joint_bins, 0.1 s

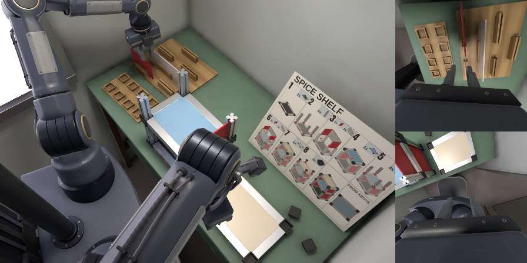R joints -55 -6 -23 103 -19 93 33, 303 -170 1145, 0 0 -100, 1 -100 0, 42. L joints 81 30 63 92 -48 72 90, 379 502 942, 0 -1 -100, 99 14 0, 26. Torso joints 496. Base. Camera 211 -342 1746, 22 49 -85, 92 -40 0

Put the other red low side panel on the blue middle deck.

128 128 128 128 128 128 128 98 127 134 122 121 125 126 131 61 128 128 128 128
